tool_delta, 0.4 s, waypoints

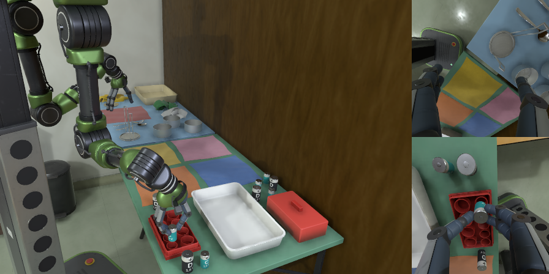R -82 629 758, 0 100 0, -92 0 -40, 16, tips 0 -18 145, 12 15 146, -12 15 146. L -413 497 1521, 0 100 0, 52 0 85, 126, tips 0 75 145, 12 -74 147, -12 -74 147. Base. Camera 1523, 1 40 92, 100 -3 0

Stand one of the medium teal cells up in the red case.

R499502512500500500485t500514495i500487495m500488495 L500500500 B500500500
